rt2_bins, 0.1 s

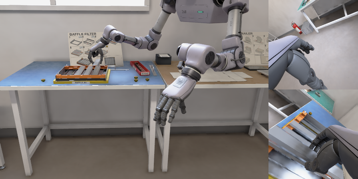R 491 -441 887, 1 4 -100, 87 -48 -1, 35, tips 15 19 125, 22 69 126, 5 69 125, -12 42 56, -28 40 51. L 594 424 885, 0 0 -100, -100 0 0, 96, tips 15 12 123, 26 -105 124, 5 -106 125, -16 -106 122, -40 -102 103. Base. Camera 1071 926 1225, -51 -79 -34, -84 54 1

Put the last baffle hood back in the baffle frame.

0 144 119 129 129 127 127 201 128 128 128 128 128 128 128 128 128 128 128 128 128 128 128 128 128 128 128 128 128 0 128 128 128 128 128 128 128 128 128 128 128 128 128 128 128 128 128 128
